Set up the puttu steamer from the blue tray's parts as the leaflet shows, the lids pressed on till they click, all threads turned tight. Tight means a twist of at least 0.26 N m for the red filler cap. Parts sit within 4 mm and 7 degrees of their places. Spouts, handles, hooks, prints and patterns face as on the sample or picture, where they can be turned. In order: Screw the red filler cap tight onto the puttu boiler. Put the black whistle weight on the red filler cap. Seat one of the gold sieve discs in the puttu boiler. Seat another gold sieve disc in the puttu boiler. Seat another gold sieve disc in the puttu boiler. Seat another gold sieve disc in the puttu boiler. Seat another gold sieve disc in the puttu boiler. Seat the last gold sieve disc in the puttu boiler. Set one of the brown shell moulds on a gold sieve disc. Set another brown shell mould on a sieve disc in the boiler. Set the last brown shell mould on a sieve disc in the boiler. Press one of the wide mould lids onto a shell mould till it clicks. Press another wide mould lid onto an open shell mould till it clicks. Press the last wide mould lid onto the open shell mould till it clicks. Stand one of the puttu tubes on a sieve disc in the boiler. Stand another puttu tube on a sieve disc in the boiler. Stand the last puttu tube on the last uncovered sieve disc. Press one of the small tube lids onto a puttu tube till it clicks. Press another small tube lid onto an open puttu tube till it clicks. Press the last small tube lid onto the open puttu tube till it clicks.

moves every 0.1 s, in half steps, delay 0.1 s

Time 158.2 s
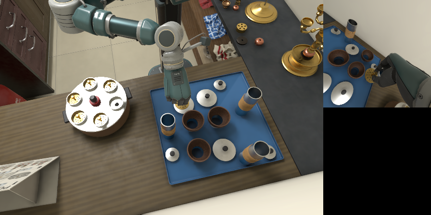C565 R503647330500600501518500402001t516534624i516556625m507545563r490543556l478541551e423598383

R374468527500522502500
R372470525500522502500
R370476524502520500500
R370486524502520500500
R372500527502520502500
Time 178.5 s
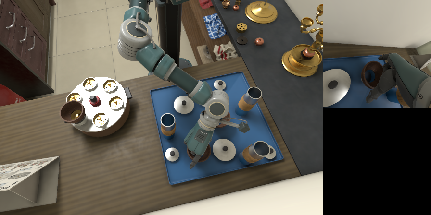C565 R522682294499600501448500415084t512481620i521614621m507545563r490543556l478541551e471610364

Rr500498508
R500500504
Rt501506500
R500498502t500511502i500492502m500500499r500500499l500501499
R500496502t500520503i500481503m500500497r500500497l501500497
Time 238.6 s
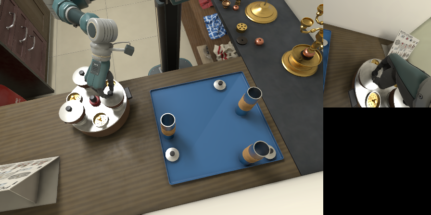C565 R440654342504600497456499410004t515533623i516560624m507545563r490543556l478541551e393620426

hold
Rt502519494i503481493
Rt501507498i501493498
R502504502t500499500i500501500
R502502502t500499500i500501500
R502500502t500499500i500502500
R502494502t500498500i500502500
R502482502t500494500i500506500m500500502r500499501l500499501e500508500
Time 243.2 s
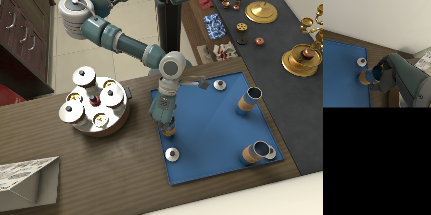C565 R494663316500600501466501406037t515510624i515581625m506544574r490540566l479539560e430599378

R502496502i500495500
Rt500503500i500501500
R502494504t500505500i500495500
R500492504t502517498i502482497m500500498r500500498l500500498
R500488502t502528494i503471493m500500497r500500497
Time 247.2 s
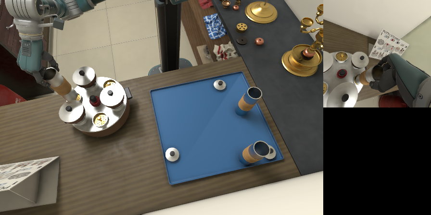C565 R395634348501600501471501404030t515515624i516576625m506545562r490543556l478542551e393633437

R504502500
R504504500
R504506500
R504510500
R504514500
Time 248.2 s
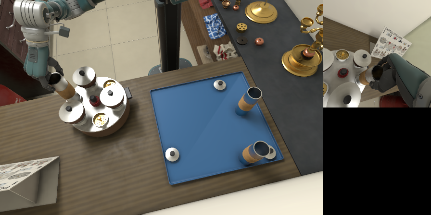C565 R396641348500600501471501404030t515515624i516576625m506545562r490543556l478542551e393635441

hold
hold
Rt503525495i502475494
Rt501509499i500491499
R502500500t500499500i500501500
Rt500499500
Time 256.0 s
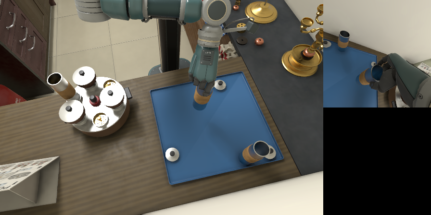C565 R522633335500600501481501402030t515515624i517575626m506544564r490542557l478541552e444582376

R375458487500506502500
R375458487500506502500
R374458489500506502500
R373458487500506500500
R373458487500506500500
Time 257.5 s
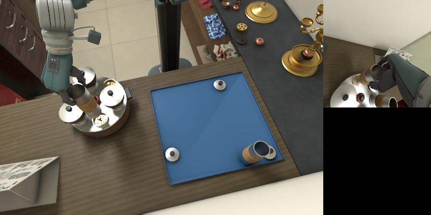C565 R427628324500600502467502406030t516515624i517575625m506545563r490542557l478541551e397611414

R502528504
R502510502
R502502502t505533492i502468490r500501499
hold
hold
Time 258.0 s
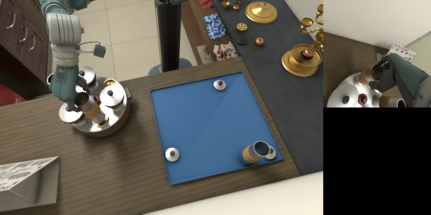C565 R426634324500600501467501406030t518515625i516575625m506545563r490543556l478541551e396613415

hold
R502502502t500533491
R502508504498500500500
R502514504
R502516504
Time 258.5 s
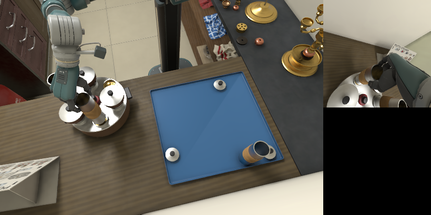C565 R426636324500600501467501406030t519515625i515575625m506545563r490543556l478541551e396613416

R502518502
R502520502t499532491
R502520504
R502514504
R502506502
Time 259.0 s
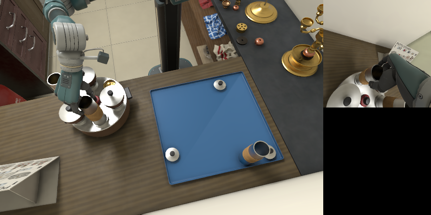C565 R427641324500600501467501406030t517515624i515575625m506545563r490543556l478541551e395614418

hold
hold
Rt501517498i502483497
Rt501500500i500499500
R500498504t500499500i500501500
R500496502t500499500i500502500
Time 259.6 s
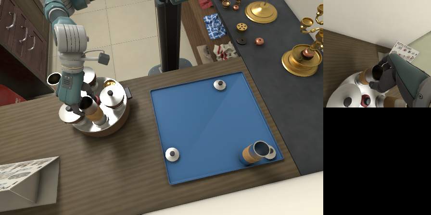C565 R427642324500600501467501406032t517514624i515576625m506545563r490543556l478541551e395614417

R502494502t500499500i500502500
R502490502t500498500i500502500
R502476504t500493500i500507500m500499504r500499504l500499501
R504460502t499494500i500508500m500498507l501498505
R524436498500496500500t499497500m500499508r500498507l500499504
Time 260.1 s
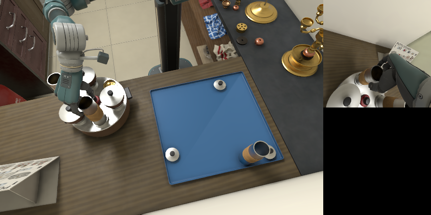C565 R427638324500600501467501406040t516508624i515582626m506544565r490542558l478541552e396613416

R553424492500492500500t499500500m500500506l500499503
R592442483500488500500m500501504r499500503l500500502
R620474475500486500500r500500502
R633498470500484502500m500500502r500500502l501500502e545452437
R635508470500482500500
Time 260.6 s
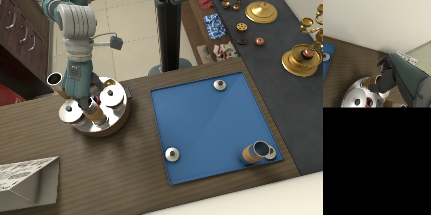C565 R447626319500600501476501403043t515507624i515586625m506544573r490541564l478540557e405602402

R632508472498482500500r500499501l500500502
R632512474500482498500
R632512472500480498500
R634512472498480500500
R634510472498480500500
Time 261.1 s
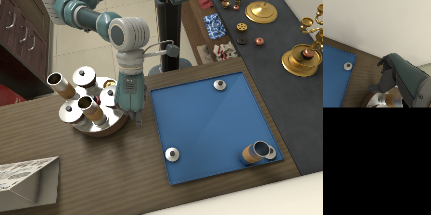C565 R482629310500600501493501400043t515507624i515586625m506543574r490540566l478540559e422594384

R634510472500480498500e588480446
R632512472500480498500e594482451
R632510472498480500500
R632512472498480500500
R632510472498480500500
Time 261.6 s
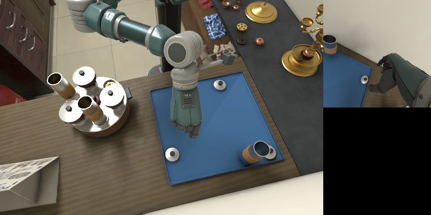C565 R514633302500600501510501400043t515507624i515586625m506543574r490540566l478540559e443590373

R632510472498480500500
R632510472498482498500
R630516472500482498500
R626526473500484500500
R612542476498486500500
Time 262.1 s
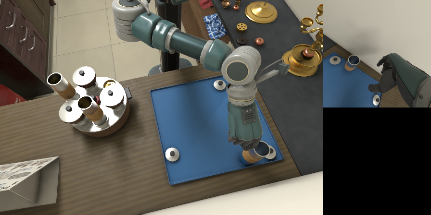C565 R550636294500600502527502404043t515507624i515586625m506543574r490540566l478540559e476593366

R592558481498488500500
R553558488498490500500
R523550494498494500500
R502528498
R500512502
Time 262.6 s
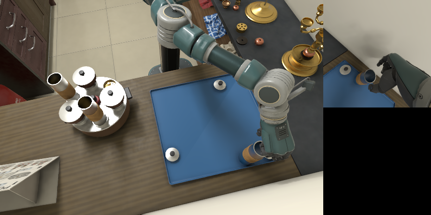C565 R570651289499600502537502407043t515507624i515586625m506543574r490540566l478540559e501604369

R500502504
hold
hold
R500498504
hold
hold
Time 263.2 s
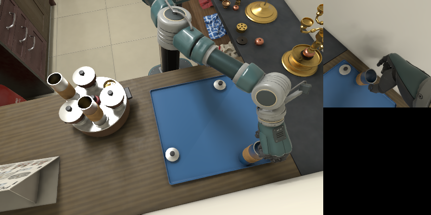C565 R570652289499600501537501407043t515507624i515586625m506543574r490540566l478540559e501604369

hold
hold
hold
R500498506
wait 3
R500516504498498500500
R498534506
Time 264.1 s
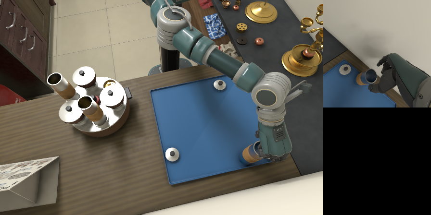C565 R570652289500600501537501407043t515507624i515586625m506543574r490540566l478540559e500604368

R498544504
R498538504
R500532504
R500524504
R502514504
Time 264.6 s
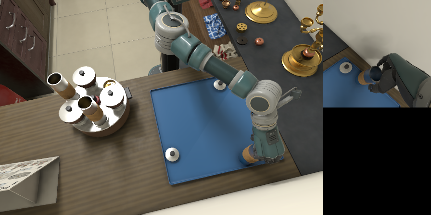C565 R569661289500600501538501407043t515507624i515586625m506543574r490540566l478540559e499608368

hold
R500498506
hold
hold
Rt500502500i500497500
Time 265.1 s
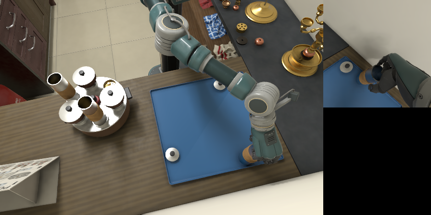C565 R570663289500600501538501407043t515507624i515586625m506543574r490540566l478540559e498609368

R502500504t500504500i500495500
R502502504i500495500
Rt500504500i500495500
Rt500504500i500495500
R500496504i500495500
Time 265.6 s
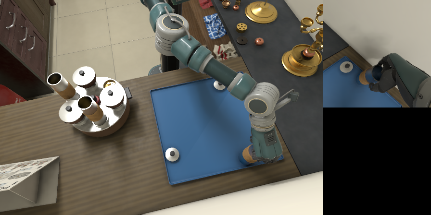C565 R570663289500600501538501407034t515512624i515579625m506543574r490540566l478540559e499609368

Rt500503500i500495500
R500494504t500499500i500499500
R500492504t500511499i501489498m500500499r500500499
R500488504t501524496i502478495m500500497r500500497l501500498
R498476506t502533492i503470491
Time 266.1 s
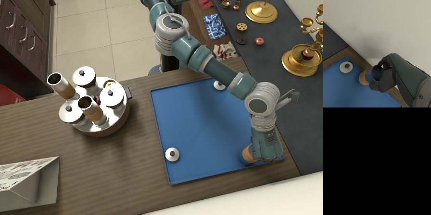C565 R570663289499600501538501407031t515513624i515576625m506543574r490540565l478540559e499609368

R493458508m500500497r500500497l501501497
R475436518t503533492i505468491m500500497r500500497
R452422531500502500500m500500497l500500498
R421426544500504500500t502532492m500500497r500500497l500500498
R402440555500504500500
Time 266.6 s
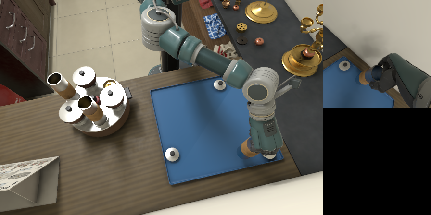C565 R560647294500600500536500407029t515515624i516575625m506543568r490540560l479540555e482599366

R391452562500504500500m500500497r500501497l500501498
R389458564500504500500
R389462564502504500500m500500497l500501498e380474527
R389462562502504502500m500501498r500501499l500501498e385482536
R389462562502506502500e389492542
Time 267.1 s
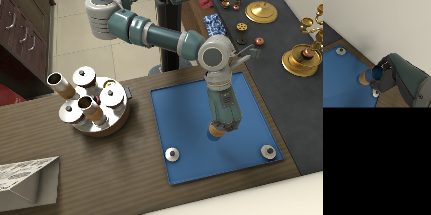C565 R531636310500600500533500405030t515515624i516575625m506544564r490541557l478542552e448591371

R389462562502506500500e392502546
R389460564502504500500t503533491m500501499r499501499e396504554
R389460564502504500500
R389462562502504502500
R389462562502504502500
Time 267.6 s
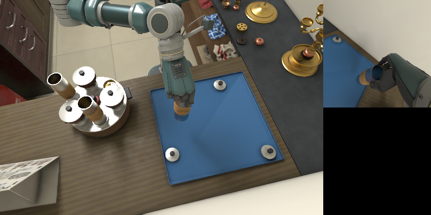C565 R501626326500600500528500404030t515515624i516576626m506545563r490542556l478542551e421593386

R389462562502506500500
R389462562502506500500
R389462562502504502500
R389462562502504502500
R389462562502504502500
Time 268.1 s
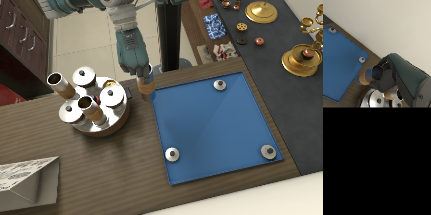C565 R472617342500600500524500403030t515515624i516576626m506545563r490542556l478542551e402603405

R387464564502504500500
R387472564502504500500
R385486564502504502500
R389512562502504502500t504532492r500501500e476574574
R400540557e484586577
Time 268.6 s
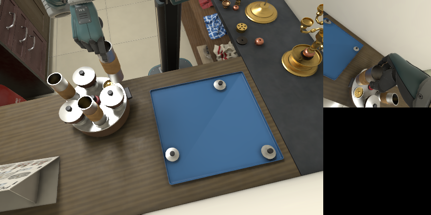C565 R442613358500600501520501402030t515515624i516576626m506545563r490542556l478542551e393619424

R433572539500502500500
R464590521
R487578509502502502500
R498554504e501530538
R504530500e503520516
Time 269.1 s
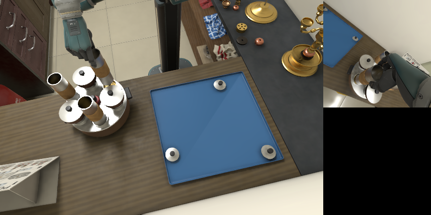C565 R432631364500600501518501402030t516515624i516576626m506545563r490543556l478542551e392633439

R502512500
hold
hold
hold
hold
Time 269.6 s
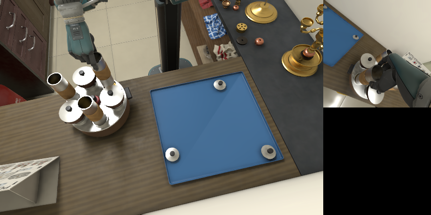C565 R432634363500600501518501402030t516515624i516576626m506545563r490543556l478542551e393635441

hold
R504498498
hold
hold
hold
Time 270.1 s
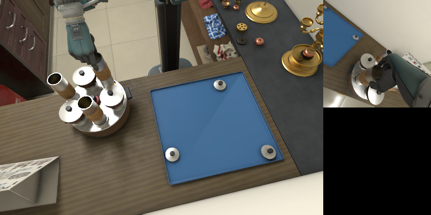C565 R432634363500600501518501402030t516515624i516576626m506545563r490543556l478542551e393635441

R502500500
R504502498
R504506496
R504508498498500500500
R504512500
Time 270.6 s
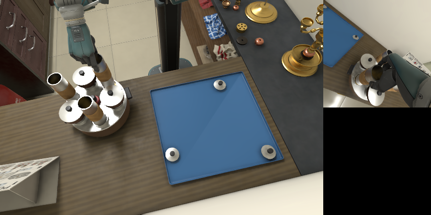C565 R432635362500600501518501402030t516515624i516576626m506545563r490543556l478542551e392635441

R502514502
R502518502
R502522502
R502520500
R502516500
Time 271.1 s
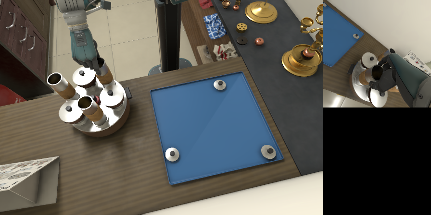C565 R432640362500600501518501402030t516515624i516576626m506545563r490543556l478542551e393636444

R502508502
R502506502
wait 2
Rt501525495i502475494
R502502500t500508499i500491499
Rt500499500i500501500
R502500500t500499500i501501500
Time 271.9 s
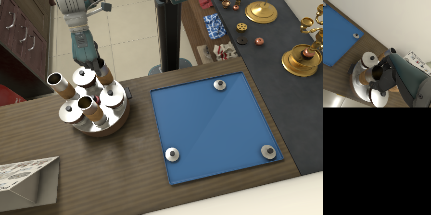C565 R432641362500600500518500402032t516514624i515576626m506545563r490543556l478542551e393637445

R502498500t500499500i501502500
R504492500t500499500i500502500
R504480502t500496500i500505500m500499502r500499501l500499501e501500486
R502466502t500493500i500509500m500499505r500498504l500500503
R502458502t500495500i500507500m500498507r500499503l500499504
